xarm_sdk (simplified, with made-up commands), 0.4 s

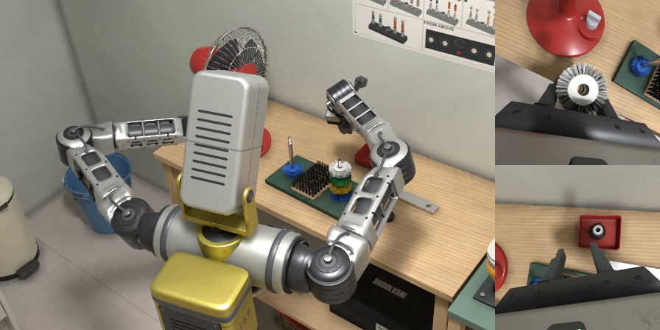R 661 -66 129, 49 2 -87, 4 -100 0, 47. L 481 255 88, 50 -1 -87, -1 -100 0, 56. Base. Camera -787 -562 1247, 68 40 -62, 42 -90 -11
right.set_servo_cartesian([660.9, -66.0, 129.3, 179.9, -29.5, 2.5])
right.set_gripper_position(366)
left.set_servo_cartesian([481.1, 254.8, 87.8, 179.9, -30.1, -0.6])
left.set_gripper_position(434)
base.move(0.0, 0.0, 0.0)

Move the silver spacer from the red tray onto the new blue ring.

right.set_servo_cartesian([709.1, -118.0, 80.9, 180.0, -29.9, 8.1])
left.set_servo_cartesian([481.0, 254.7, 88.1, 179.9, -30.1, -0.6])
left.set_gripper_position(357)
